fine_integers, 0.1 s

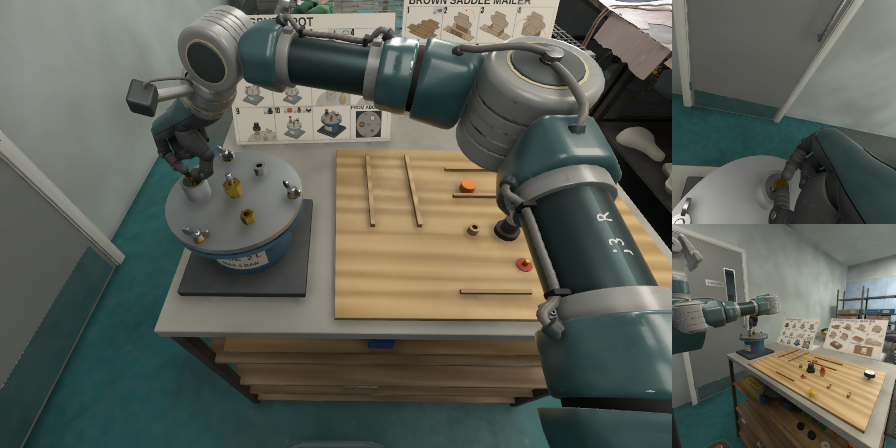R 503 232 191, -17 2 -99, 45 89 -5, 3, tips 18 34 106, 19 58 108, 6 45 63, -10 43 56, -22 42 51. Base. Head 0 52. Camera 130 -1 540, 62 0 -79, 0 -100 0
50287,23223,19073,-6937,-28904,239,269,1774,3384,10609,1858,5766,10760,637,4540,6251,-1004,4292,5590,-2180,4157,5128,0,0,0,2,9013

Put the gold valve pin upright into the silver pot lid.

50251,23160,18720,-6946,-28915,246,0,1830,3592,10387,1943,5294,10518,640,4460,6304,-1017,4320,5567,-2113,4070,5206,-21,-19,-3,5,9013
